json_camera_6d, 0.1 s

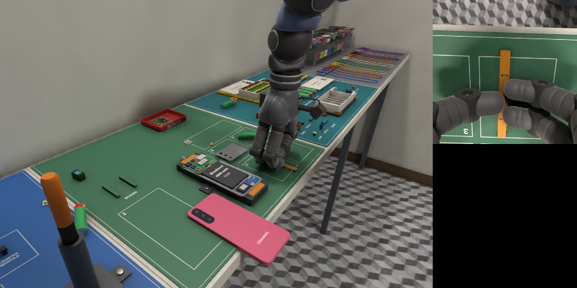R 133 40 636, 0 87 49, -64 38 -67, 0, tips 0 -11 158, 15 8 160, -15 9 160. Base. Camera 349, 1 -87 -49
{"arm": {"position": [0.133, 0.040, 0.636], "rotation": [0.770, 0.314, -0.556, -0.638, 0.382, -0.669], "gripper": 0.000, "thumb": [0.000, -0.011, 0.158], "index": [0.015, 0.008, 0.160], "middle": [-0.015, 0.009, 0.160]}, "base": [0.000, 0.000, 0.000]}

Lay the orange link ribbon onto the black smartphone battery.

{"arm": {"position": [0.134, 0.034, 0.632], "rotation": [0.770, 0.314, -0.556, -0.638, 0.381, -0.669], "gripper": 0.000, "thumb": [0.000, -0.008, 0.157], "index": [0.015, 0.005, 0.159], "middle": [-0.015, 0.006, 0.158]}, "base": [0.000, 0.000, 0.000]}
